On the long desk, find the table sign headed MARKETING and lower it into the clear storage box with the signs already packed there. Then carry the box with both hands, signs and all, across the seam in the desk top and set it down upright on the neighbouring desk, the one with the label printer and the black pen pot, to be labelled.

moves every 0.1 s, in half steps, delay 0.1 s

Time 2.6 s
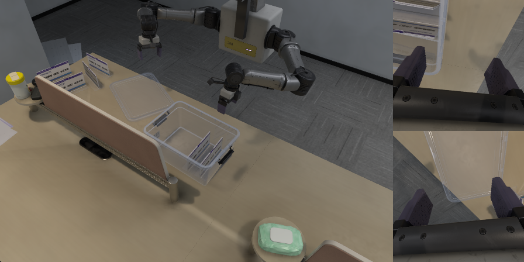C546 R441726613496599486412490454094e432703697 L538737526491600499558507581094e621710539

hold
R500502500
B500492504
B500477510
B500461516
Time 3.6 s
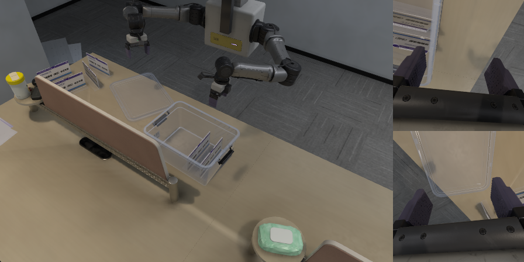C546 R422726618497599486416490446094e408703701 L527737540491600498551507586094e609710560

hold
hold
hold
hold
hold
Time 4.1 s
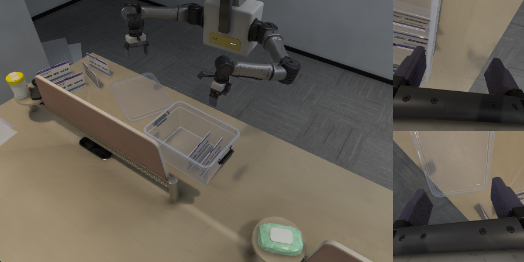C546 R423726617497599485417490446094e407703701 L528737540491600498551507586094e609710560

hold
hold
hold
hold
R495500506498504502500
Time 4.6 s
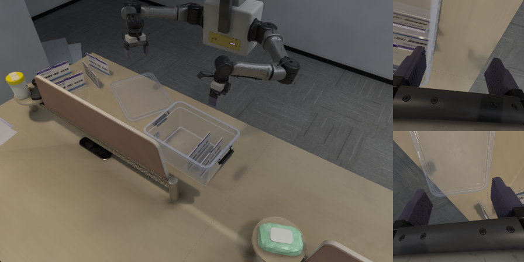C546 R423726617497599485416490446094e407703701 L528737540491600498551507586094e609710560

R491500511496508502500
R486498519492514503500
R479498526489522505500
R472498535485528506500
R468498539483530508500
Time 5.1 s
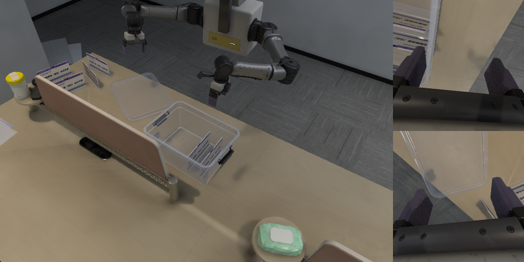C546 R418726623490597478409482462094e406704710 L528737540491600498551507586094e609710560

R467498541483532508500
R467498541483532508500
R467498543483532508500
R465498542483532508500
R465498540483532508500
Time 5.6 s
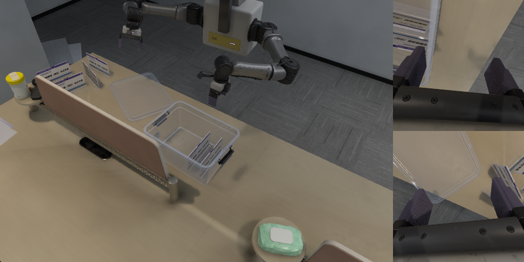C546 R409725635475591467404471494094e407707727 L528737540491600498551507586094e609710560

R467496541483532508500
R467496543483532508500
R465498542483532508500
R465498542483530508500
R467496543483532508500
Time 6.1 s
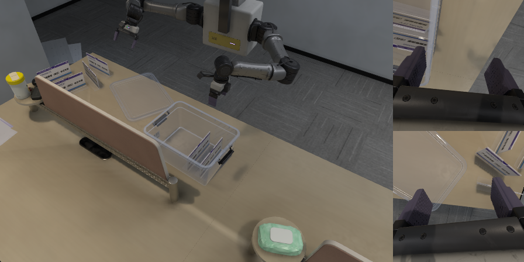C546 R399724646457583463410466528094e410709741 L528737540491600498551507586094e609710560

R467496543483532506500
R467498543483532506500
R467498545483532508500
R467496545483532508500
R467496545483532508500
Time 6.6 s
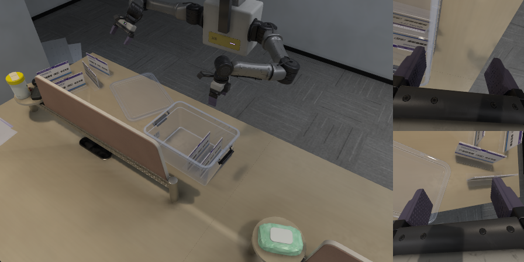C546 R390724658441573466426468559094e415711753 L528737540491600498551507586094e609710560

R467496545485532508500
R467496545485532508500
R467496545483532508500
R467498545483532508500
R467498545483532508500
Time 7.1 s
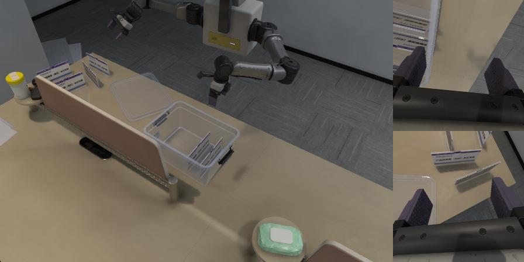C546 R381723670427564475450474583094e419711761 L528737540491600498551507586094e609710560

R467496545483532508500e512506521
R469496547483532508500e512508519
R469498547483532508500e510506519
R469496547483532508500e510502517
R469496545483532508500e508502515
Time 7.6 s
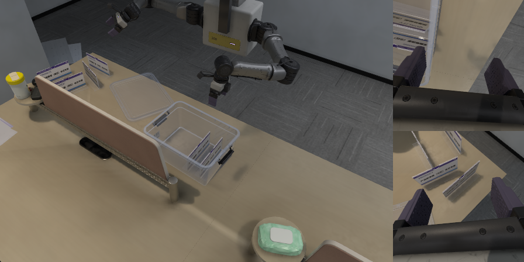C546 R372722683417555489479487597094e423713767 L528737540491600498551507586094e609710560

R469498545483530508500e508502515
R471498541485528508500e509502513
R478498536489524507500e505502509
R485498525492518503500e502502504
R490500515494512501500e502500502
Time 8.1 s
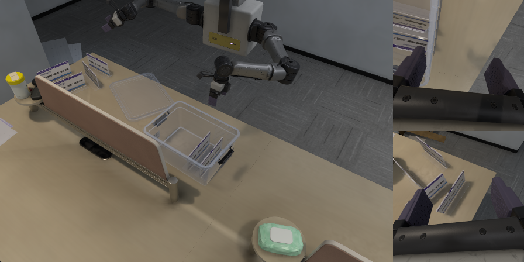C546 R365721693413549503503499600094e425713769 L528737540491600498551507586094e609710560

R495500508e500500500
Re500500500
hold
hold
R494506497500504500460
R489516495500508500460
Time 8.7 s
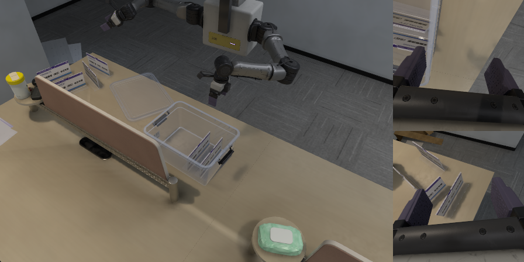C546 R365721694413549505506500600094e424713769 L528737540491600498551507586094e609710560

R479528488500514498460
R472540483498520498500
R464550480498526498460
R460558477498530496463
R460560476498532496500
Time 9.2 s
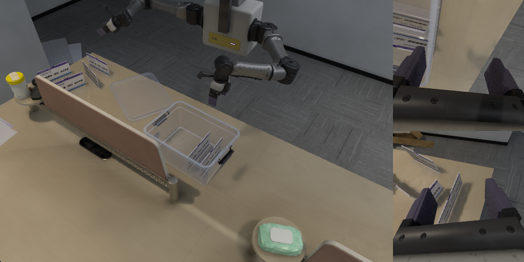C546 R357732690416551520524501597068e417713757 L528737540491600498551507586094e609710560

R460560476498532496500
R460560476498532496500
R460560476498532496500
R464554478498528496500e477508431
R470544481498522498500e483506438
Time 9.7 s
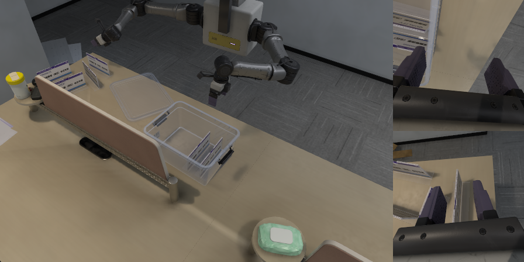C546 R346748683428554543552500585044e409716737 L528737540491600498551507586094e609710560

R479532488498516498500e490504459
R489522493498510498500
R494510497500506500500
hold
hold
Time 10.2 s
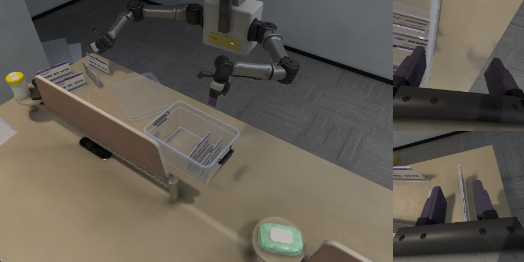C546 R342754681434555551562500579044e407716730 L528737540491600498551507586094e609710560

hold
R496508504498500498500
R489520507495500493500
R482534514493500491500
R478544520491500489500
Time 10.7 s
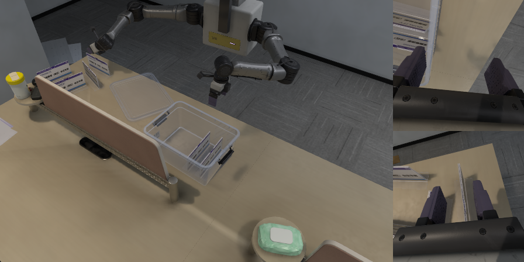C546 R341757682436559550562500579044e407717730 L528737540491600498551507586094e609710560

R480546518493500491500
R485540512495500493500
R491532507
R494526503
R496520504
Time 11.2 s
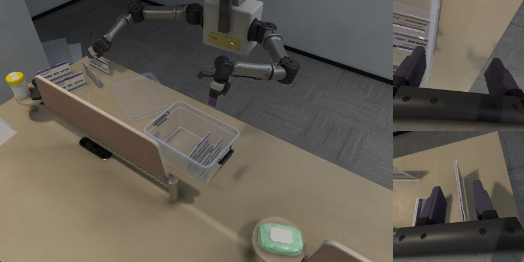C546 R336768685440565547562500579044e408720730 L528737540491600498551507586094e609710560

R498512502
R498504502
hold
R500500500
hold
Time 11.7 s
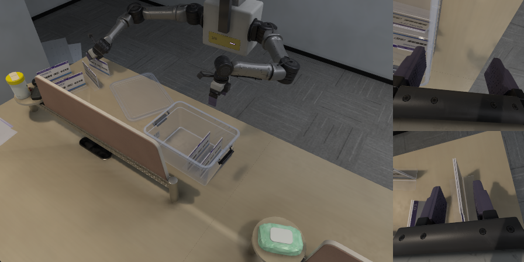C546 R336770686440565547562500579044e408720730 L528737540491600498551507586094e609710560

R500500500500500500460
R500500500500500500460
R500500500500500500460
hold
R500500500500500500463
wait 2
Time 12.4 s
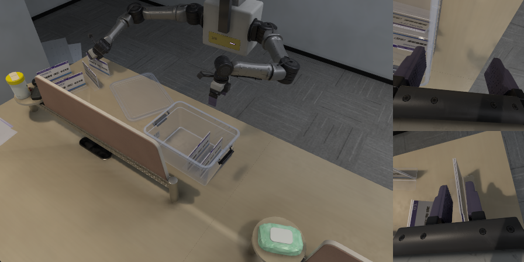C546 R336770686440565547562500579019e408720730 L528737540491600498551507586094e609710560

hold
hold
hold
R500498500
R500488500
R500472500
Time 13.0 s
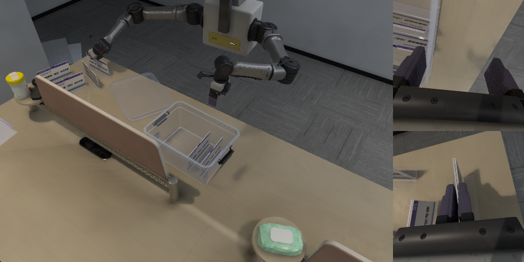C546 R336770686440565547562500579005e408720730 L528737540491600498551507586094e609710560

R500448500
R500428500
R500410500
R500400498
R503406488500496500500
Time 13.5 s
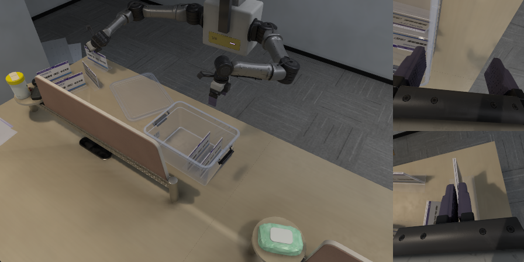C546 R336752686440565547562500579005e408715732 L528737540491600498551507586094e609710560

R509418475500490500500e498476496 Le500500502
R517436454500482500500
R525454436500476500500
R533474417502470500500
R539484406500466500500
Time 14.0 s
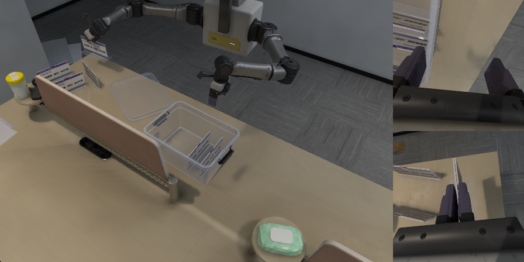C546 R340734674434565537549500587005e407711729 L528737540491600498551506586094e609710560

R541488402500464500500
R541490402500462500500
R539490400500462500500
R541488400500462500500
R541488400498462500500e498488462
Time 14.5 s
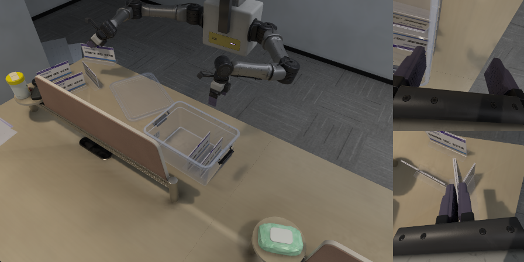C546 R352731647425564513516500599005e406710719 L528737540491600498551506586094e609710560

R541488402498464500500
R541486402500464500500
R543488400500462500500
R545490402500462500500
R545490402500464500500
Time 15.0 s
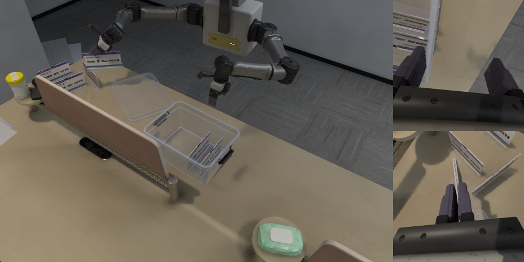C546 R364728620425564486481500598005e406708706 L528737540491600498551507586094e609710560

R543488402500464500500
R543486402500462500500
R545488402500462500500e510488447
R547488403498464500500
R547486403498464500500
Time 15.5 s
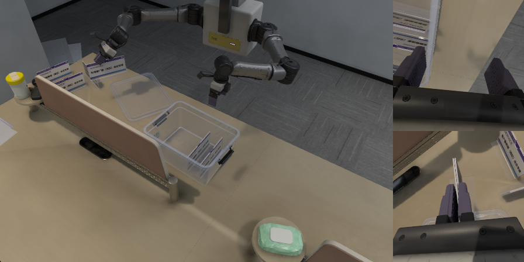C546 R376725594434564461449500586005e409706691 L528737540491600498551507586094e609710560

R545488402500462500500
R545488402500462500500
R545488404500464500500
R542488414500468500500
R536490430500472500500
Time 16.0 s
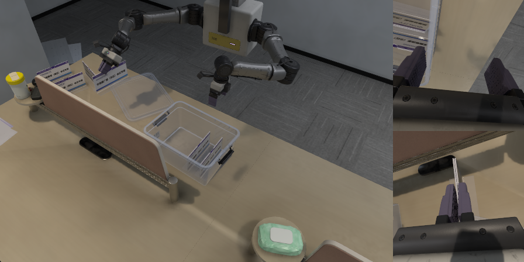C546 R389722567451564441423500563005e415706673 L528737540491600498551507586094e609710560

R526494451500480500500
R515496470500488500500
R508498485500494500500
hold
hold
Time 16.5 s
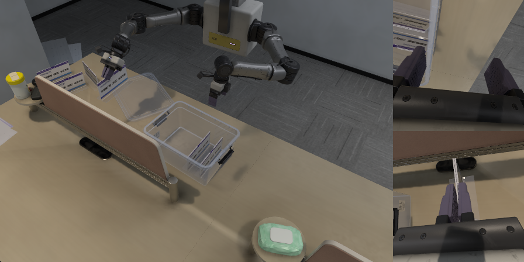C546 R394720557460564435415500552005e418706667 L528737540491600498551507586094e609710560

hold
B500502500
B501508499
B502516498
B502526497
R504500496 B502534496
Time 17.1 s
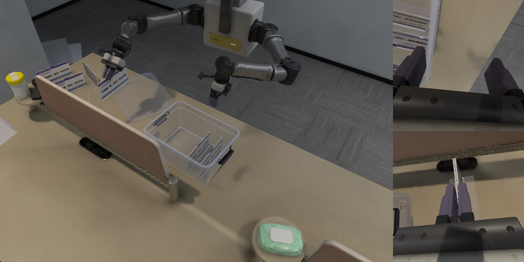C546 R396720555459564435415500553005e423706664 L530737538491600498551507586094e614710556

B503541495
B504548495
B505554494
B504559493
B504564493
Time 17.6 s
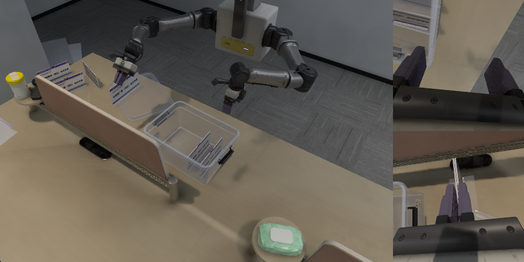C546 R415720544458564436416500554005e445706652 L548737524491600498553507585094e633710540

B504567492
B504569492
B504569492
B503570492
B502569492
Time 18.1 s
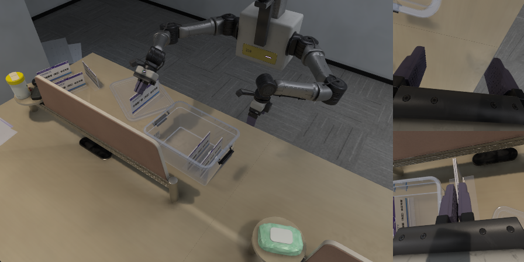C546 R441720527456564437418500557005e475706634 L574737503491600498555507583094e660710517

B502566492
B501562493
B501558493
B501553494
B500547495
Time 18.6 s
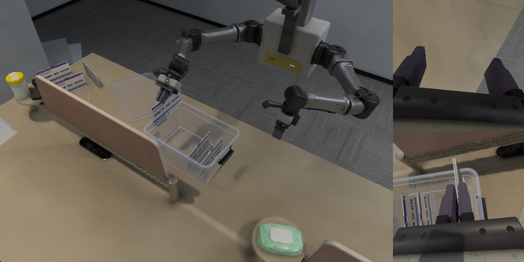C546 R466721512455564438419500559005e502706619 L599737484491600499558506581094e683710496

B500540496
B500532496
B500524497
B500516498
B500507499
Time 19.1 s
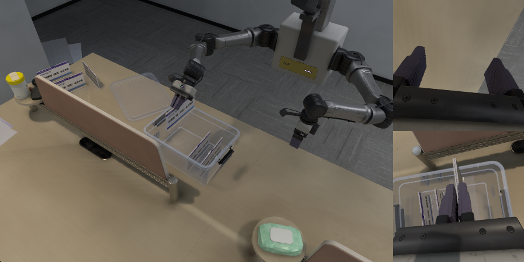C546 R480721504454564439420500560005e515706611 L612737474491600499559507581094e695710486

hold
hold
hold
hold
hold
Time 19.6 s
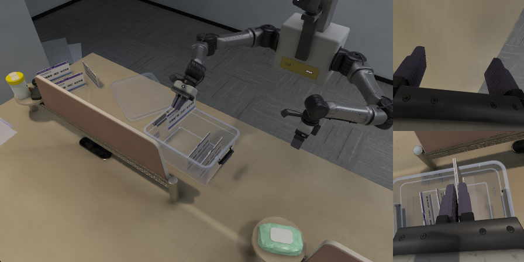C546 R480720504454564439420500560005e515706611 L612737474491600499559507580094e695710486

hold
hold
R503510492
R508524485
R508548483
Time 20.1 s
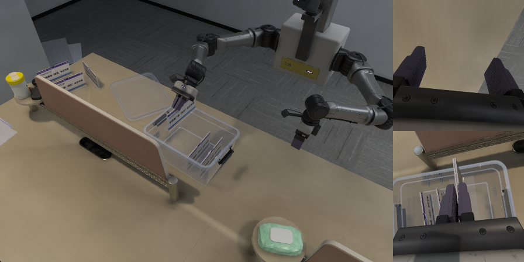C546 R481722503454565439420500560005e515707610 L612737474491600499559507580094e695710486

R506566485
R505582491
R502586496
R500588500
R500588500
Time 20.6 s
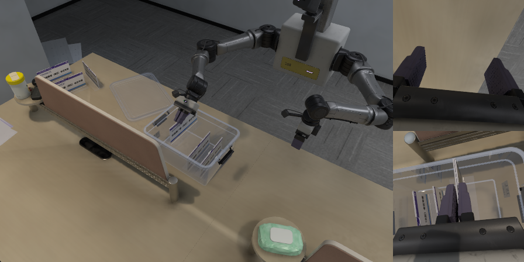C546 R482742500454564439420500560005e516717609 L612737474491600499559507580094e695710486

R500588500
R500584500
R500574502
R500560502e504522498
R500540500
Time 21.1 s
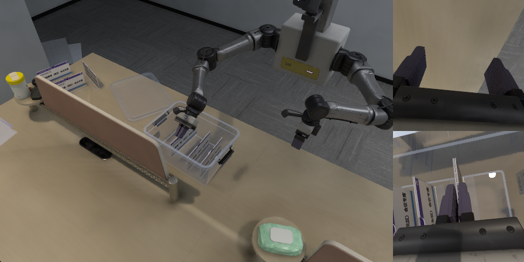C546 R482764500454564439420500560005e517727608 L612737474491600499559507580094e695710486

R500524500
R500516500
R500510500
hold
hold
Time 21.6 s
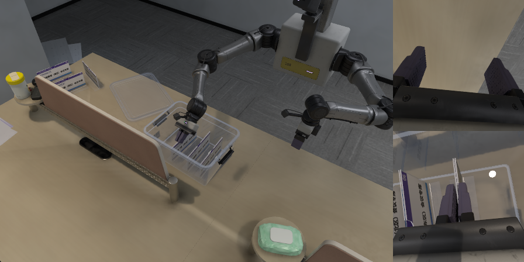C546 R482770500454564439420500560005e517729608 L612737474491600499559507580094e695710486

R500502500500500500540 L500500500500500500460
R500502500500500500540 L500500500500500500460
R500502500500500500540 L500500500500500500460
R500502500500500500540
R500500500500500500539 L500500500500500500463
hold
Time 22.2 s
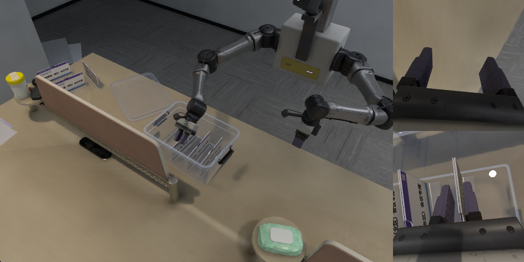C546 R482770500454565439420500560027e517729608 L612737474491600499559507580067e695710486

L500500500
hold
hold
hold
R500498500 L496500500500498502500
R500492500 L488500501500494504500
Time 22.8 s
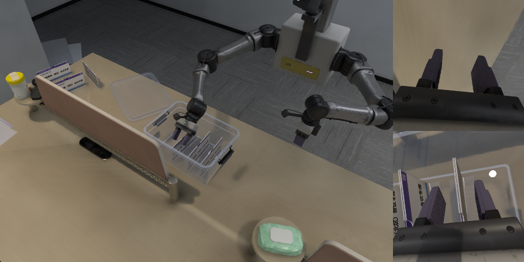C546 R482770500454565439420500560048e517729608 L612737474491600499559507581048e695710486

R500482500 L476498501499490508500
R500472500 L464496500499484512500
R498464500 L452496499500476516500
R498458500 L442496500500472520500
R500452500 L436496501498470522500
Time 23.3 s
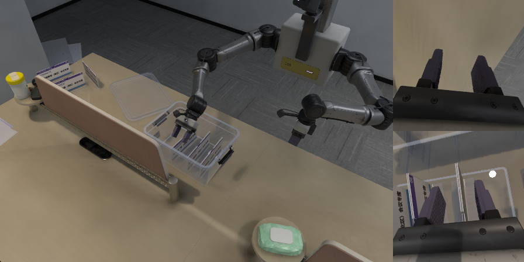C546 R482763500454564439420500560048e517726609 L603737474480598496545513589048e689711486

R500452500 L436496501498470522500
R500452500 L436496501498470522500
R500454502 L438494499498468522500
R498456504 L438494499500468522500
R493460507 L436494499500470522500
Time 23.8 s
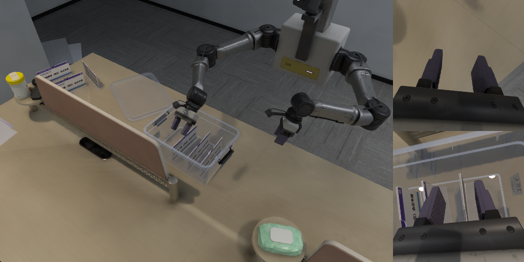C546 R482750500454564439420500560048e516720609 L585735474464592486514520597048e680713487

R486468515498500502500 L436494499498470522500
R479474524 L438494499498470522500
R474480531498500502500 L438496499497470524500
R474484533496500502500e486488535 L438496499497470524500
R472486535496500502500 L438494499498468522500
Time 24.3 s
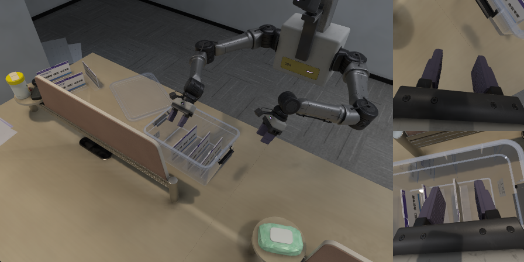C546 R477742506453563438420500560048e513717616 L568734473451583472481521596048e669715490

R470486535498500504500 L438494497498468522500
R470486535498500504500 L440494497498470522500
R470486535496500502500 L440496497498470522500
R472486535496500502500 L442496500498470522500
R472486535 L442498500498470522500
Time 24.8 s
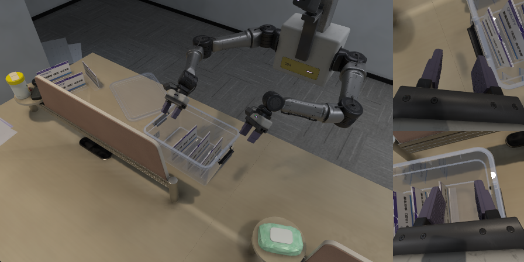C546 R469739516452560436420500561048e510716626 L551733472446571455450516585048e655716496

R470486535498500502500 L444500498498468522500
R470486535496500504500 L446504498498468522500
R472488533 L452506499498472522500
R477490530498500502500 L458506499498476518500
R483490522 L468504498498480514500
